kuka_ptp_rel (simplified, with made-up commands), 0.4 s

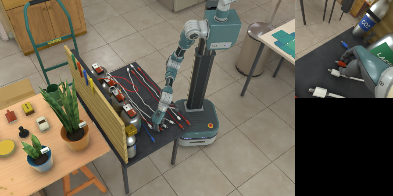R joints -10 14 18 99 2 -58 36, 430 -391 715, 9 9 -99, 71 -70 0, 21, tips 15 28 124, 23 65 125, 6 64 124, -10 40 66, -21 39 60. Torso joints 736. Base. Camera 1500 -564 2334, -64 5 -77, 7 100 1

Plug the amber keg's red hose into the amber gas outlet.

PTP_REL {A1 -0.01, A2 0.07, A3 0.05, A4 0.06, A5 0.10, A6 -0.08, A7 -0.04}
GRIP(17.3)
SET_thumb({thumb_x 0.2, thumb_y 3.2, thumb_z 0.0})
SET_index({index_x -0.7, index_y -4.0, index_z 0.0})
SET_middle({middle_x 0.0, middle_y -2.9, middle_z 0.3})
